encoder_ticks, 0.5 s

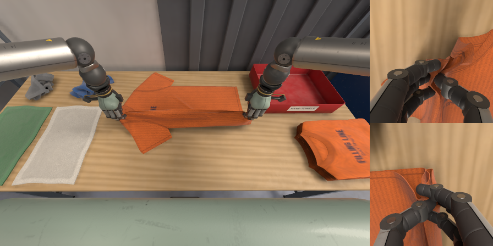R joints 104 47 -121 99 -68 6 -40, 533 -299 918, 0 1 -100, -100 0 0, 0, tips 0 -2 142, 23 -11 140, 0 13 150, -23 -4 143. L joints 100 49 -114 99 -72 4 -41, 528 301 917, 0 0 -100, 100 0 0, 3, tips 0 13 144, 23 4 144, 0 -8 148, -23 1 144. Torso joints 768. Base. Head 0 57. Camera 125 0 1481, 54 0 -84, 0 -100 0
3231,2582,673,3174,1277,2121,1599,0,0,-2,142,23,-11,140,0,13,150,-23,-4,143,3182,2604,750,3176,1226,2091,1586,3,0,13,144,23,4,144,0,-8,148,-23,1,144,768,0,0,2048,2048,2700

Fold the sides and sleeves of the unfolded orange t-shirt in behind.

3253,2567,682,3144,1252,2150,1583,0,0,16,129,23,-10,140,0,-12,139,-23,-10,140,3230,2580,718,3148,1226,2134,1580,0,0,-14,129,23,14,138,0,10,139,-23,9,140,768,0,0,2048,2048,2700
